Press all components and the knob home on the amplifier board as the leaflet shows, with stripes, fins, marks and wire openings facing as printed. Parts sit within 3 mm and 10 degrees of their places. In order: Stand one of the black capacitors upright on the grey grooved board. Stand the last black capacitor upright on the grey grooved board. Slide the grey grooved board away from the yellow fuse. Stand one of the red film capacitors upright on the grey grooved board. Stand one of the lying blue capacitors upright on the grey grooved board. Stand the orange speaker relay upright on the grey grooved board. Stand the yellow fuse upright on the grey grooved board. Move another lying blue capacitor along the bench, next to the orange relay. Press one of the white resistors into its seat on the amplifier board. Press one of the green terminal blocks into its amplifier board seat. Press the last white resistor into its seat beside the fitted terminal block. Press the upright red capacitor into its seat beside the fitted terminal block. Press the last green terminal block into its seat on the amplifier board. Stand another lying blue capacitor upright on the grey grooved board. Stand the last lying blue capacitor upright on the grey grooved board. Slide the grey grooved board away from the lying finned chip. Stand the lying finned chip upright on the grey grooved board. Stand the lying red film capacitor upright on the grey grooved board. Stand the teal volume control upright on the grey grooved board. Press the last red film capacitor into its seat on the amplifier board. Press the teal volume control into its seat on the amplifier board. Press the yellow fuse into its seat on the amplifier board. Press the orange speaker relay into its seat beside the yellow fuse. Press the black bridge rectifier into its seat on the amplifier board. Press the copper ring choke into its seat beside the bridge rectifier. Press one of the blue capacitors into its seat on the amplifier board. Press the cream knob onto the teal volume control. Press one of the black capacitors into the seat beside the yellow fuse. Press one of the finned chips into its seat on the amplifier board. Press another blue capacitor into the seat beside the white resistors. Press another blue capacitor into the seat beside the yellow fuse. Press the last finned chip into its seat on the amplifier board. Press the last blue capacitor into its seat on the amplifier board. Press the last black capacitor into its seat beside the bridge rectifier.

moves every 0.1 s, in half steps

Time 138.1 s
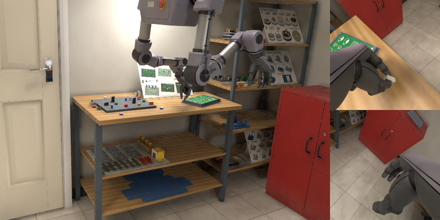C516 R611569636487598483579521558060t515509625i524584626m505584625r486585622l464584610e538554592 L535622769480594472408472473000t514463624i521445625m505455563r488457556l472460551e471552717

B522562541
B521557538
B519551534
L502502496 B516543528
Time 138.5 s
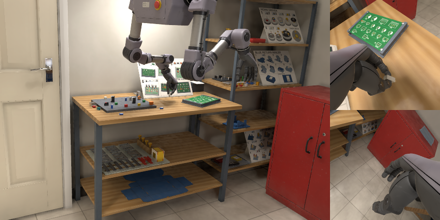C516 R604569671489598482572521566060t515509625i524584626m505584625r486585622l464584610e536554621 L514622796483594470411473463000t514463624i521445625m505455563r488457556l472460551e455552738

B512534522
B507520514
B503508506
Lt507482493
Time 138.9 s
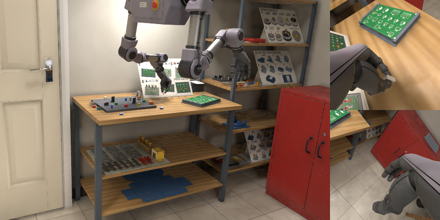C516 R601569683489598481569521569060t515509625i524584626m505584625r486585622l464584610e534554633 L506622804484594469412472460000t514463624i521445625m505455563r488457556l472460551e448552745

hold
hold
hold
hold
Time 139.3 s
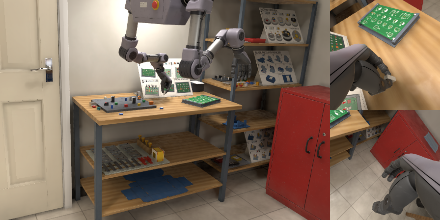C516 R601569682489598481570521569060t515509625i524584626m505584625r486585622l464584610e534554632 L507622803484594469412472460000t517463624i521444625m505455563r488457556l472460551e448552745

L504500500502502499500t504482493
L528500504505512492500
L558500507511524484500
L595498511519538477500
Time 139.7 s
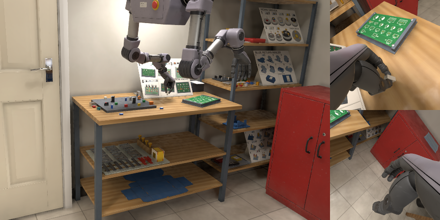C516 R601569682489598481570521569060t515509625i524584626m505584625r486585622l464584610e534554632 L513622805487596474408479467000t516463624i521444625m505455563r488457556l472460551e452553746

L617494512528546472500
L633486512532550467500
L634480511534550468500
L633472509535546470500
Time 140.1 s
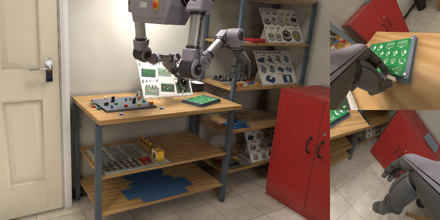C516 R601569682489598481570521569060t515509625i524584626m505584625r486585622l464584610e534554632 L543619809505600501400505503000t516463624i521444625m505455563r488457556l472460551e469552748

L625470507535540472500t503482493
L607478504531534474500
L578490502524524481500
L542502500514514489500
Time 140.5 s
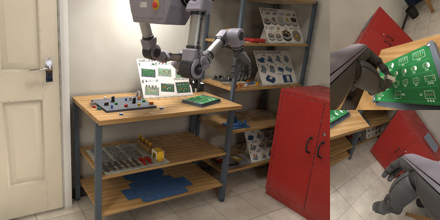C516 R601569682489598481570521569060t515509625i524584626m505584625r486585622l464584610e534554632 L564615811522596518405517527000t515463624i521444625m505455563r488457556l472460551e483549750

L516510500
hold
hold
hold
hold
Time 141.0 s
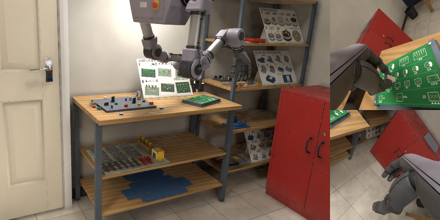C516 R601569682489598481570521569060t515509625i524584626m505584625r486585622l464584610e534554632 L565616811524595519406518529000t515463624i521444625m505455563r488457556l472460551e485549751

L501502495505514501500
L504506488510526501500
L504510491509522499500
L500516496
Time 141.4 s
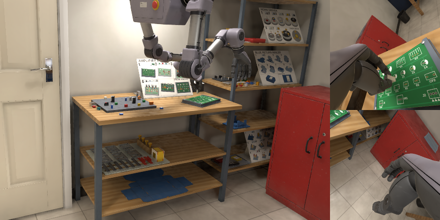C516 R601569682489598481570521569060t515509625i524584626m505584625r486585622l464584610e534554632 L565617809525595520410516540000t515463624i521444625m505455563r488457556l472460551e486548752

L497524499
L500530500
L502532499
L500528500
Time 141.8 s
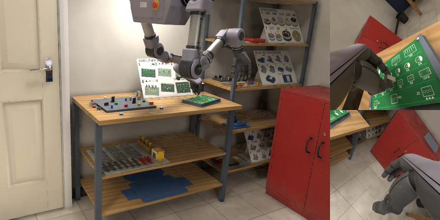C516 R601569682489598481570521569060t515509625i524584626m505584625r486585622l464584610e534554632 L565623809526594521410516541000t515463624i521444625m505455563r488457556l472460551e488547754

L500518500
L500512500
L500506500
L500504500
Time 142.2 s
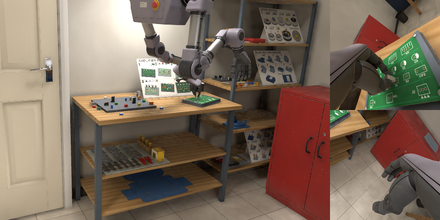C516 R601569682489598481570521569060t515509625i524584626m505584625r486585622l464584610e534554632 L565626809526594521410516541000t515463624i521444625m505455563r488457556l472460551e489546755

L500504500
L499504498
L499506498
L496508498
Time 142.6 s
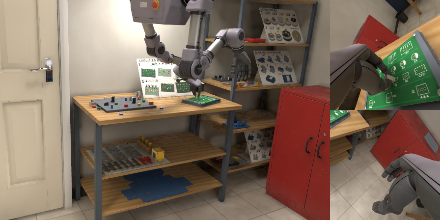C516 R601569682489598481570521569060t515509625i524584626m505584625r486585622l464584610e534554632 L565627809526594521410516541000t515463624i521444625m505455563r488457556l472460551e489546755

L496510498
L496512498
hold
hold
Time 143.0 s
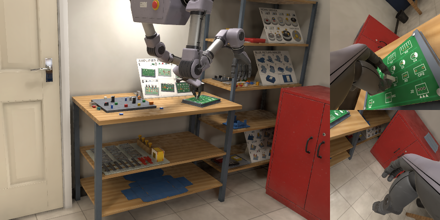C516 R601569682489598481570521569060t515509625i524584626m505584625r486585622l464584610e534554632 L565627809526594521410516541000t515462624i521444625m505455563r488457556l472460551e490545756

hold
L495510496t504481493i498521490
L495512496t504480492i498522489
L492516495
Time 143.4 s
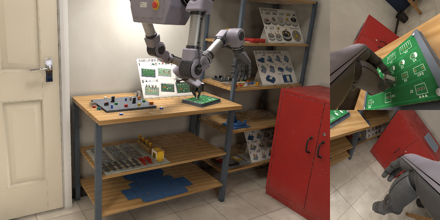C516 R601569682489598481570521569060t515509625i524584626m505584625r486585622l464584610e534554632 L565627809526594521410516541000t515462623i521444625m505455563r488457556l472460551e490545756

L492516495
L492516495
L492516495
hold
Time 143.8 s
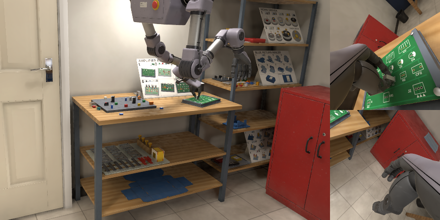C516 R601569682489598482570521569060t515509625i524584626m505584625r486585622l464584610e534554632 L565628809527594521410516541000t514462623i521445625m505455563r488457556l472460551e490545756

hold
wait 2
L496506498
L500500500t505485494i499517492
L500500500t501495499i499506498
